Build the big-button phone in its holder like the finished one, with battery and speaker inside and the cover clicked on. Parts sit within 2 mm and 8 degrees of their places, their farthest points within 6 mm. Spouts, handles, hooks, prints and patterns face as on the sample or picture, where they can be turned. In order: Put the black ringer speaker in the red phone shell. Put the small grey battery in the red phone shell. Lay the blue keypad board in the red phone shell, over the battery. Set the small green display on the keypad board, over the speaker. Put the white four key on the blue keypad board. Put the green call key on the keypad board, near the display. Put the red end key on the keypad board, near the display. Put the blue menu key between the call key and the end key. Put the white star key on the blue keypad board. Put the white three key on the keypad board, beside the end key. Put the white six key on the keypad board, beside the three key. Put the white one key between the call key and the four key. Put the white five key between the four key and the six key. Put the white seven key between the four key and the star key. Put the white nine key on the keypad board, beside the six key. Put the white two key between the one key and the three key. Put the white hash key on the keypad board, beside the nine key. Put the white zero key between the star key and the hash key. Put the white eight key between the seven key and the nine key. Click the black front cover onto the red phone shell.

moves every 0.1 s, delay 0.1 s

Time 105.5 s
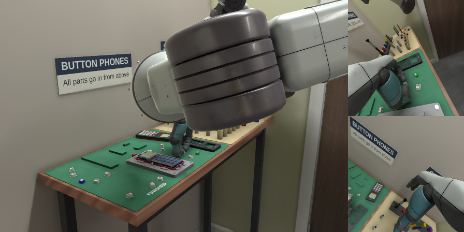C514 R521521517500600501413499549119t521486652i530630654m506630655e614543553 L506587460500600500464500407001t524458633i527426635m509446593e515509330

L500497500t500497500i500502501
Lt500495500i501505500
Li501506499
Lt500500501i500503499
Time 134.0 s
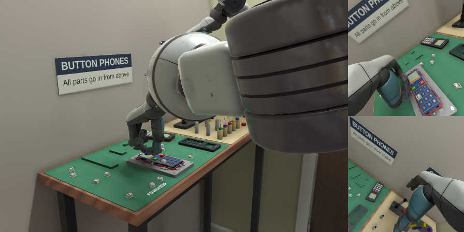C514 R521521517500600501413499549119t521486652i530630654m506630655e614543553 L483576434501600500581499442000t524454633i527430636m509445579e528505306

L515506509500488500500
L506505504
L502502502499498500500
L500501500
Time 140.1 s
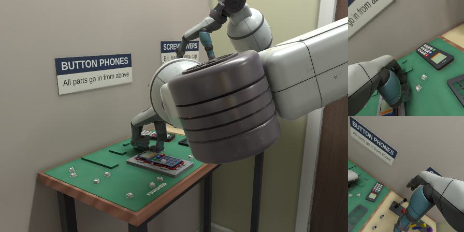C514 R521521517500600501413499549119t521486652i530630654m506630655e614543553 L480586461500600500590500456000t524454634i527429636m508446593e516520335

Lt501498498i501504497m500500498
Lt501496497i501505496m500501496
Li501504498
Lt501494497i501505498m500500496
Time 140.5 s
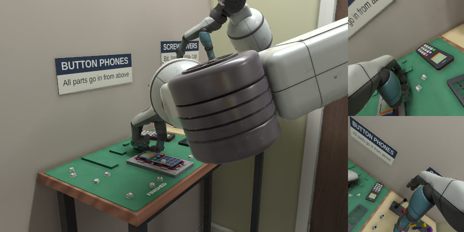C514 R521521517500600501413499549119t521486652i530630654m506630655e614543553 L480586461500600500590500456000t524455633i527430635m508446591e516520335

Lm500500496
L500499500m500500496
L500498500m500500496
L500495500
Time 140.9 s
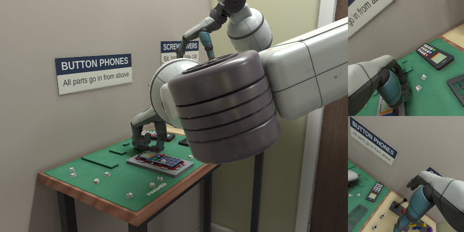C514 R521521517500600501413499549119t521486652i530630654m506630655e614543553 L480586461500600500590500456000t524455633i527430636m508446586e516520335

L500492500m500500496
L501488497e499492497
L504484491m500499497e500489491
L510483480e505488480
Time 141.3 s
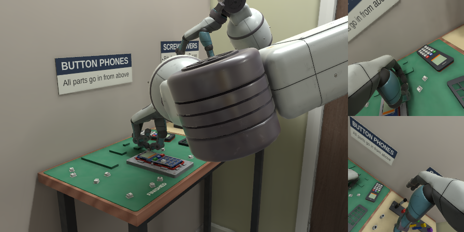C514 R521521517500600501413499549119t521486652i530630654m506630655e614543553 L480584461500600500590500456000t524455633i527430636m508446582e516518334

L518486468500501500500e511488467
L523489457m500499499e518486456
L526494450500501499500e523485450
L525498451500501499500e525484451
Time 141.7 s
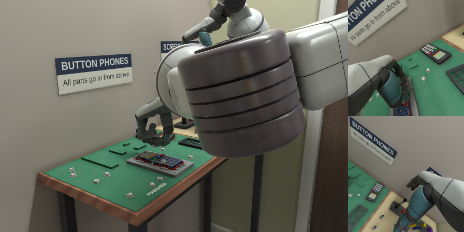C514 R521521517500600501413499549119t521486652i530630654m506630655e614543553 L486577449499600500590501456000t524455633i527430636m508445580e520513322

L522501456
L517503467499501499500
L512506478499501499500
L506506488
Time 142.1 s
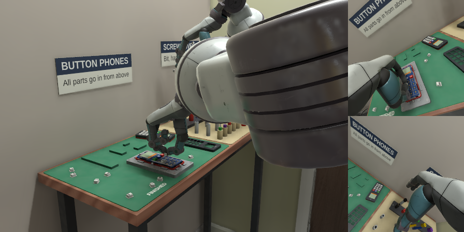C514 R521521517500600501413499549119t521486652i530630654m506630655e614543553 L496577431500600500589500455000t524455633i527430636m508444579e529508305

hold
hold
hold
hold
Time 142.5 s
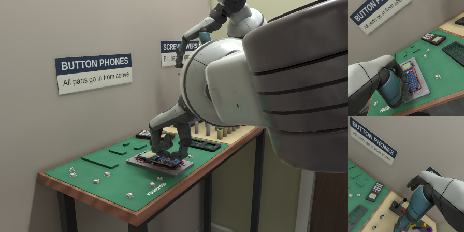C514 R521521517500600501413499549119t521486652i530630654m506630655e614543553 L497578428500600500589500454000t524455633i527430636m508444579e531507302

hold
L501502498
L502505497
L501506496
L501506498
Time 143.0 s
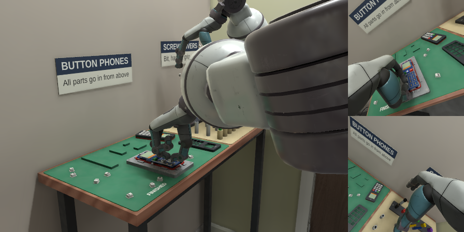C514 R521521517500600501413499549119t521486652i530630654m506630655e614543553 L498579428500600499589500454000t524455633i527430636m508444579e532507302

L500505499
hold
L500502500
Lt501496498i501503498
